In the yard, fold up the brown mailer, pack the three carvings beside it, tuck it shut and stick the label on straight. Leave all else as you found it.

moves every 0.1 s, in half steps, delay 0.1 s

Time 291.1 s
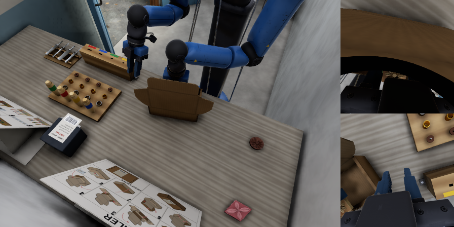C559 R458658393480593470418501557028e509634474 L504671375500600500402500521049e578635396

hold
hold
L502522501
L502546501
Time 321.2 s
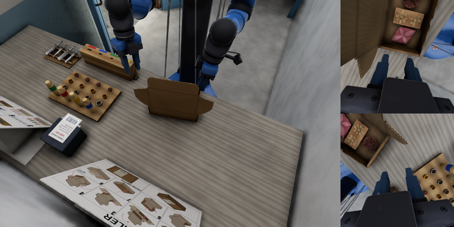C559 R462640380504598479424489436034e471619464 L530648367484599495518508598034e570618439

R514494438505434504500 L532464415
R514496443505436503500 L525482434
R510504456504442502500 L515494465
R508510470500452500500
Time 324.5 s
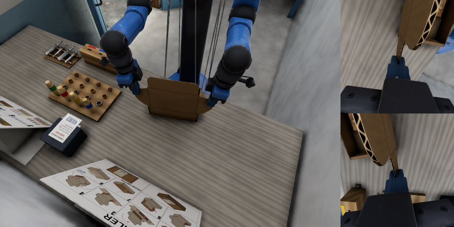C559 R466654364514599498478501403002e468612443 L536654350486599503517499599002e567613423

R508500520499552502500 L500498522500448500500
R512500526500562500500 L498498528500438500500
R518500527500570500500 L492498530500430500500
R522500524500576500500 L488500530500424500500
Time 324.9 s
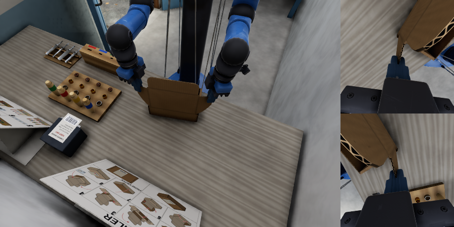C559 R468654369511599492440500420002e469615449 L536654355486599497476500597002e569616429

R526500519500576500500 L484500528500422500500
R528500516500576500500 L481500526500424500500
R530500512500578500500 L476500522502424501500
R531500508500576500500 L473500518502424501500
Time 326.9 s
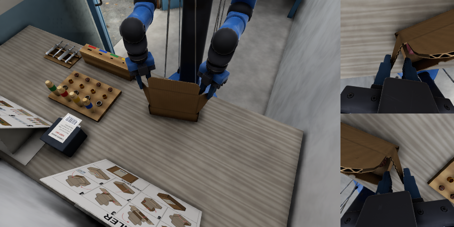C559 R473654373505599487407500464026e472618457 L533654361490599490428499569026e569618437

R473498542500488500500 L541500531500512500500
R468498544501492498534 L547498527500510500534
R456498523502510492500 L549496504504492506500
R449492495503530484500 L546492478508470515500
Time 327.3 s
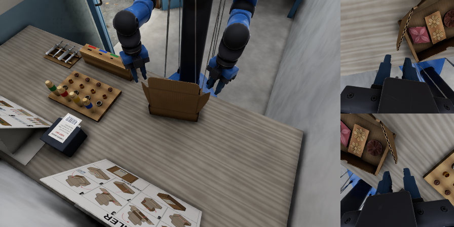C559 R466653382507599488409501458026e471619464 L543653367488599491433498574026e573619443

R463470467505544476500 L523472456515454520500
R480458448508552470500 L500458445520446523500
R492486438510556469500 L485486439522446524500
R498526439514554471500 L478526443523446522500
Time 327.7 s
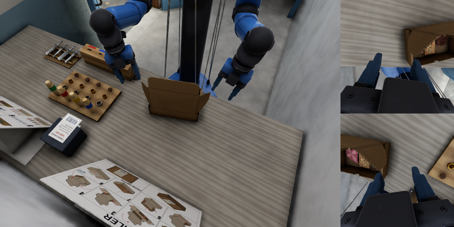C559 R459647374522597487403521492060e467617457 L546647357474597496413479545060e574618435

R502550459512548475500 L481550462522452519500
R502554481510538478500 L488554483517462515500
R503534495506522487500 L495534496509478509500
L499510502
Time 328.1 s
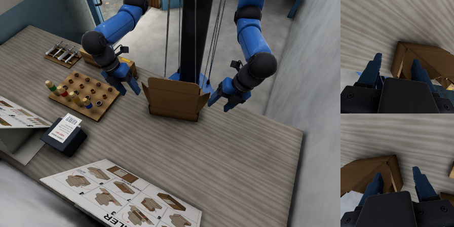C559 R459658366535593487411538526060e463615450 L543658349463593501408463510060e574616427

hold
hold
R516502508 L491500514500500500500
R532500513500498500500 L483500527
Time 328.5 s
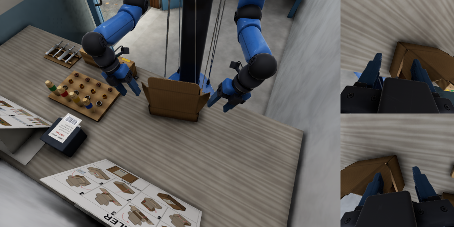C559 R460658366535593486411538527060e463615450 L543658350462592500408462509060e575616428

R529498514 L483500527
R520498510 L487498518
R517500506 L486498511
R516500503 L485500508
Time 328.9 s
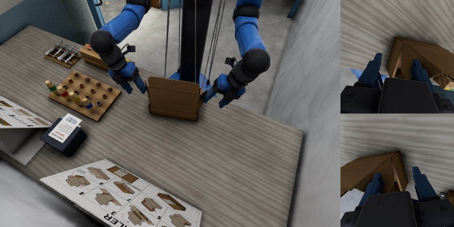C559 R466658369535593486411538526060e465616453 L539658355462592500408462509060e574617432

R515500501 L487500505
R515500501 L487500505
R517500502 L483500507
R518502504 L484502510500498500500
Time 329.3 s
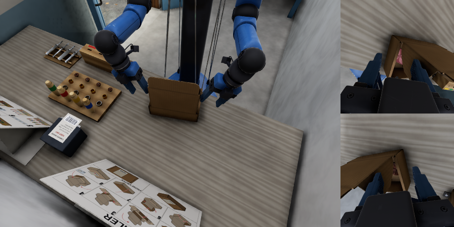C559 R469658369535593486411538526060e466616454 L536658356462593501408462509060e574617433

R515502511 L492502516
R511504519 L499504521
R512508526 L500508529
R511512532 L501512534
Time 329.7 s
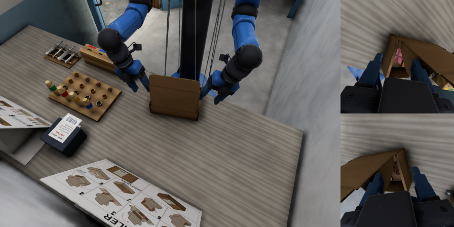C559 R471658372535593486411538527058e467617456 L535658359462593500408462508059e574618436

R512518535 L502518537
R512524535 L502524537
R512532535 L502530537
R511536532 L501536534
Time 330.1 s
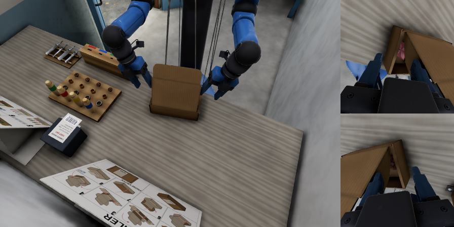C559 R472661379535592485411538527058e469619463 L537661367462592499408462508059e575620443

R511540528 L500540529
R509542522 L500542524
R507542517 L499542520
R505542513 L498542514
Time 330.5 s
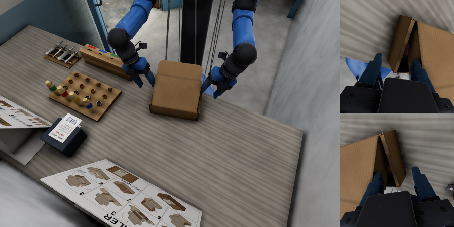C559 R474669385535592486411538526059e471620471 L538669373462592500408462508059e577620450

R505540509 L497540512
R505534507 L497534507
R505526504 L497526505
R501518503 L500518504
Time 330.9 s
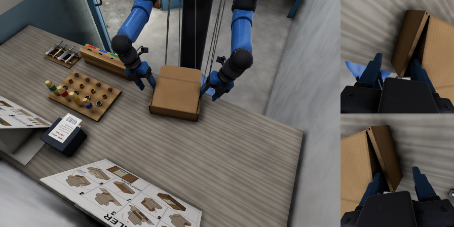C559 R474677387535592486411538527059e471620473 L538677375462593500408462508059e577621453

R488508503 L513506500
R471494506499496502460 L528496498498504499460
R458472504493482501460 L535484506493516497460
R454450498486464502460 L534478521484532492460
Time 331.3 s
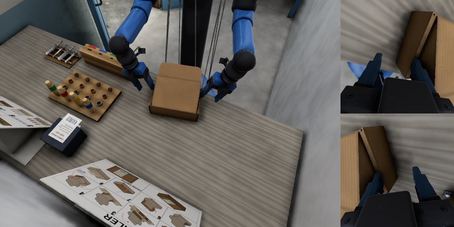C559 R470677388536593487410538523060e471620473 L542677375462593500408463512060e577621453

R461426484481450502460 L520476547478544490500
R479412465479442503460 L499476571477550487460
R513432440478438505500 L479472576476554484468
R546464418476438504500 L466468570476556484500
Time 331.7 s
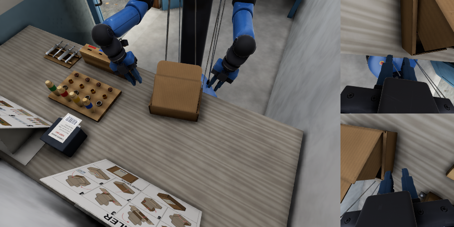C559 R464660383539591487409536481017e468619467 L545672387470595496416475548020e580620465

R564488409475440501500 L457464557481556484500
R570502409475440501500 L448460548483554485500
R574522416474440503500 L442456543483556485500
R575540427472440502500 L440456542484556483500
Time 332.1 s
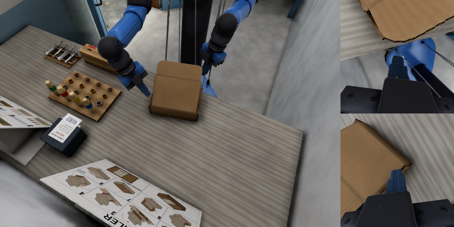C559 R478659363543590489428526436000e467615450 L534663399480598491442495581000e586619472

R573560444471442500500 L437454539484556481500
R571572459471444500500 L436454531487556481500
R568566475473450500500 L434456508489556481500
R560550486478460500500 L434460484492554480500
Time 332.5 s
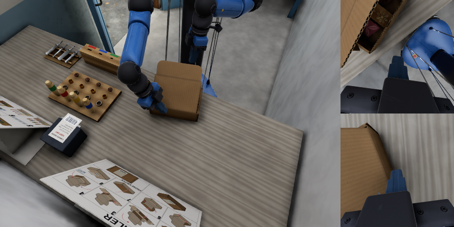C559 R494672352547588491464510407000e470609437 L521653407489598486482512598000e586620465

R534528494487478500500 L445468467493548481500
R510510498 L459478460493540486500
R501502503499500502500 L477488474497524492500
L493494492499508497500
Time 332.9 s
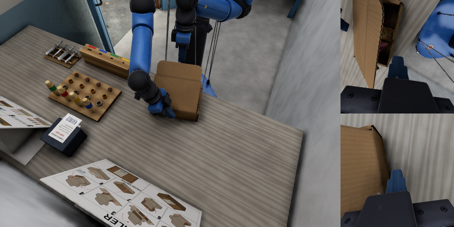C559 R500677350548587491478502402000e473607433 L510647400497599483517517597000e573620453

R501500503500500500500
hold
hold
R502504510 L500516500505500498500
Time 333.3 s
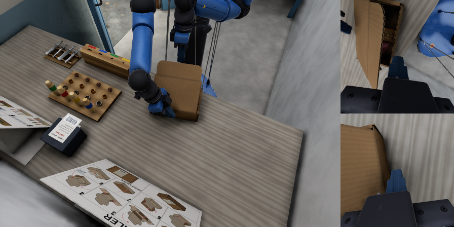C559 R500677351547588491478502402000e473608434 L510646400497599483519517597000e571620452

R503510521 L498526495510500498500
R502508523 L495504482504500500500
R502502514 L494478471495500502500
R503500508 L495472469493500501500
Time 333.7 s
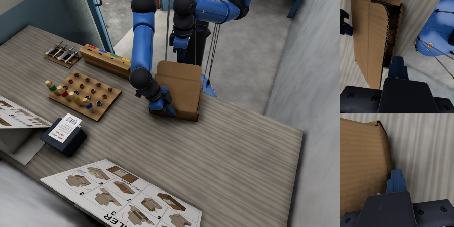C559 R501679354547588491478502402000e473610437 L509648397497599486519514597000e570620451

L497480474496500500500
L497498483500500500500
L498514495504500500500
L501524503507500499500
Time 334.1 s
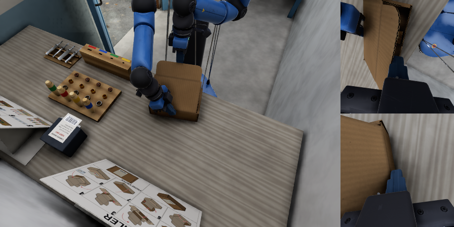C559 R501679355547588491478502402000e473610438 L508646392497599485519516597000e567619448

L503528508505500498500
L502528510503500499500
L503528508
L502528505
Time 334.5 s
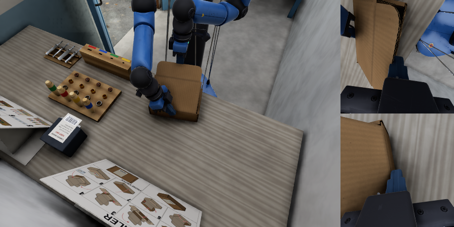C559 R501679355547588490478501402000e473610438 L509651394497599488520512597000e568620449

L501528503
L501528503
R500500504503500499500 L502530505
L502538505
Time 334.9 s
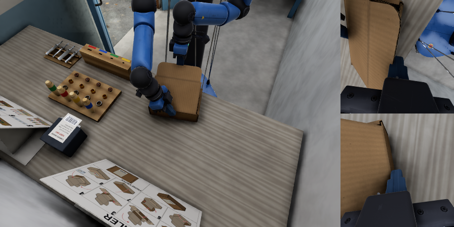C559 R501679354547588490478500403000e473610438 L509655397498599488520512597000e570620451

L503546504
L499546497
L498542490
L498536486
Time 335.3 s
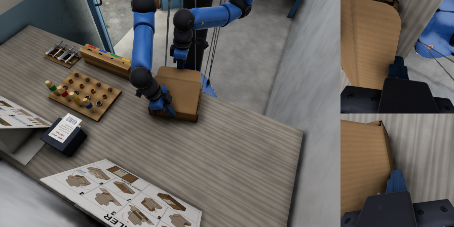C559 R501679354547588489477500403000e473610438 L509664398498599488520512597000e573620453

L499530484
L498526481
L495522478
L495516478
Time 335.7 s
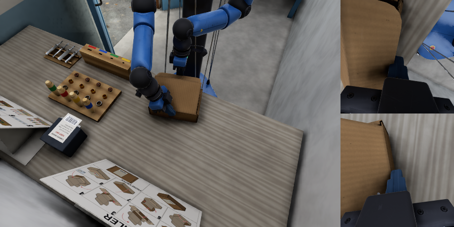C559 R501679354547588490477501403000e473610438 L509670395498599488520512597000e572620452

L495508482
L502488510
L508464539
L510444549
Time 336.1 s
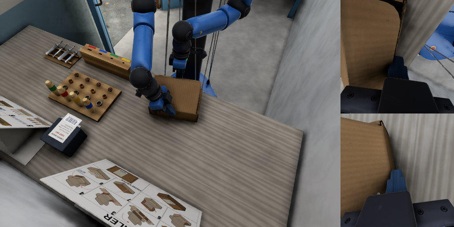C559 R501679354547587490478501403000e473610438 L509669395498599488519512597000e571620451

L507430541
R501500503 L505418522500500500500
L501414503497500501500
L493440477
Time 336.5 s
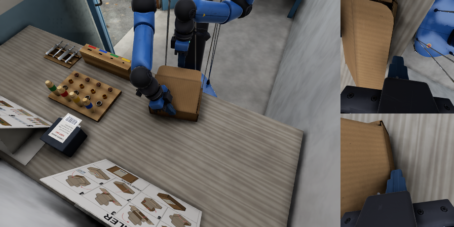C559 R501679355547588491478502403000e473610438 L510653402497599487519513597000e574621454

L491474458
L493490468
hold
L500498500
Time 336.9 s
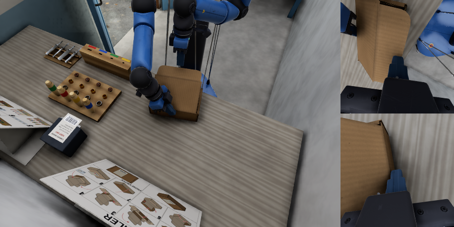C559 R501679355548587491478502403000e473610439 L509648395497599487519514597000e568620450

hold
hold
hold
L499512497
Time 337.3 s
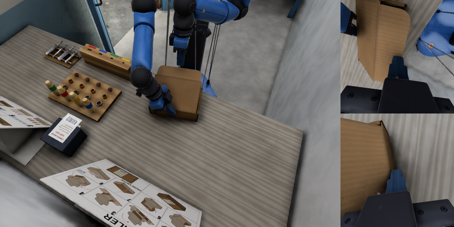C559 R501679355547588491478502403000e473610438 L509647396497599487519514597000e568620449

L499524497503500499500
L499530497
L499526497
L501522498
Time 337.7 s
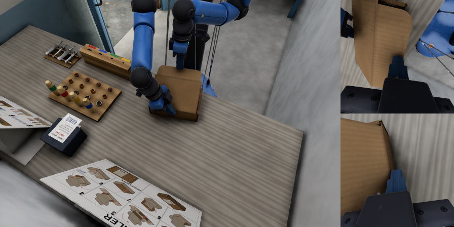C559 R501679355548588491478502403000e473610438 L509653395498599488519512597000e569620450

L501518498
L499520497
L498522495
L499530493
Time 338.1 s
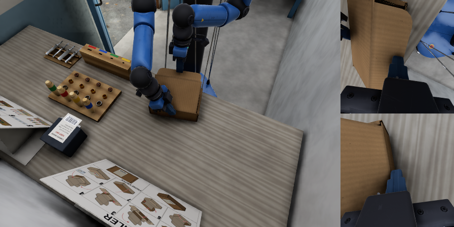C559 R501679355547588491478502403000e473610438 L509657394498599488519512597000e570620450

L499536488
L497532483
L496524480500500500500
L497526483
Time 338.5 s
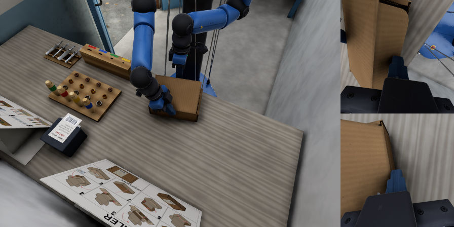C559 R501679355547587490478501403000e473610438 L508664392498599488519512597000e569620450

L497530488
L498532495
L500530500
L501528503
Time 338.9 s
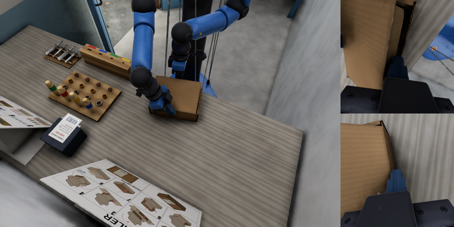C559 R501679355547588490478501403000e473610438 L508670390498599488519512597000e569620449

L503526504
L501518503
L502508505
L503500517
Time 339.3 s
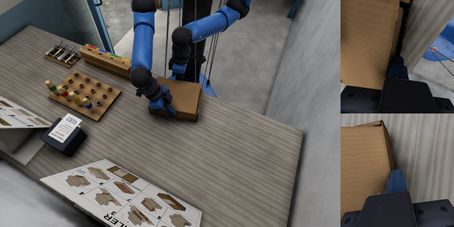C559 R501679355547588490478501403000e473610438 L508675391497599488520512597000e570620450

L506488529
L505460527
L503434512
L498436490
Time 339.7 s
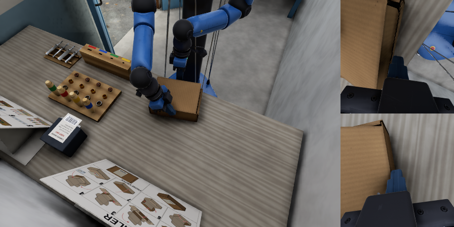C559 R501679355547588491478502403000e473610439 L509669396497599488519513597000e572620453

L495452473
L492472461
L490490455
L494500471
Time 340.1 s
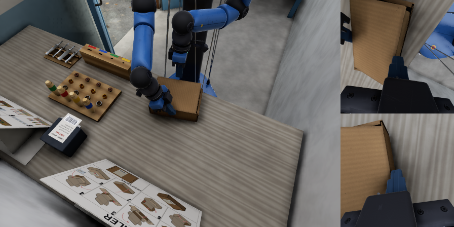C559 R501679355548588491478502403000e473610439 L508660390497599488519512597000e568620449

hold
hold
hold
hold
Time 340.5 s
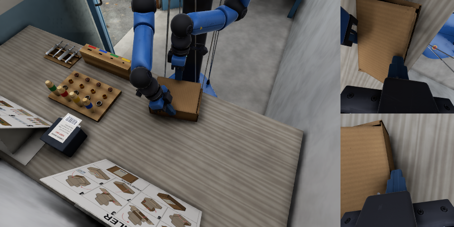C559 R501679355548588491478502403000e473610438 L507660387498599488519512597000e566619447

L500516500
L500532500500502500500
L502538501
L502538501
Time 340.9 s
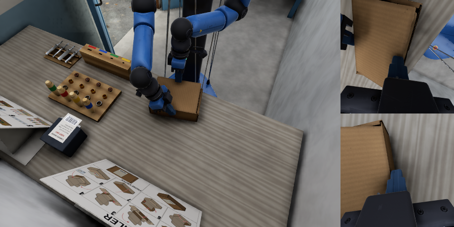C559 R501679355548587491478502403000e473610438 L507665387498599488520512597000e567619447

L502538501
L501536498
L501534498
R500498500 L500528500
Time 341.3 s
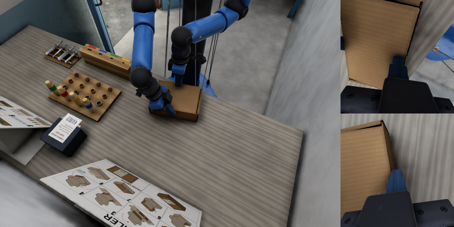C559 R501679355547588491478502403000e473610438 L507673387498599488520512597000e568620448

R499494493 L500520500
R498486486 L500514500
R494466480500502500500 L500508500
R492452479 L500500500
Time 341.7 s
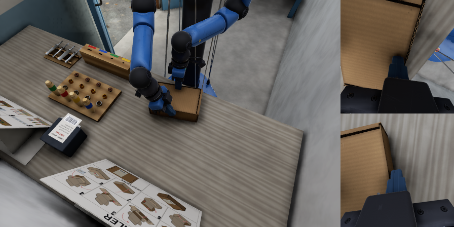C559 R501676353548587491478502403000e473610437 L507677387497599488520512597000e568620448

R495468487 L500482500
R500490496 L500466500
L500472500
hold
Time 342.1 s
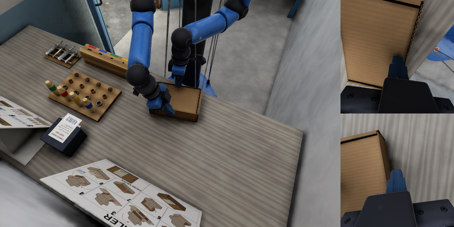C559 R500671350547588490477502403000e473609435 L507672387497599488520512597000e568620448

hold
hold
R474496512490500502500 L515504529497506512540
R449492529480500504500 L526502548493514528540
R437488548476500504500 L507490508489520537540
